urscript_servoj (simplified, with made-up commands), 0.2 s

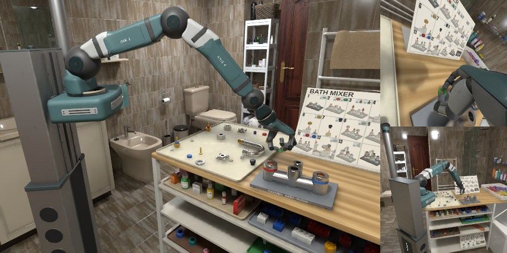R joints 8 64 77 2 0, 744 -86 961, 0 0 -100, 99 -15 0, 6, tips 18 31 107, 18 61 108, 7 44 65. Torso joints 823. Base. Camera 358 -923 1359, 6 95 -31, 100 -8 -4
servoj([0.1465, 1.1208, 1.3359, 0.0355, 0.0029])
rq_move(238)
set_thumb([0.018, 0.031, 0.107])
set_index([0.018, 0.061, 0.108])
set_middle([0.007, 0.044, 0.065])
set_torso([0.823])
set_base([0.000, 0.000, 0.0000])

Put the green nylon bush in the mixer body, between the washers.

servoj([0.2281, 1.1218, 1.3045, 0.0660, 0.0012])
rq_move(255)
set_thumb([0.018, 0.032, 0.105])
set_index([0.019, 0.057, 0.106])
set_base([0.000, 0.000, 0.0003])
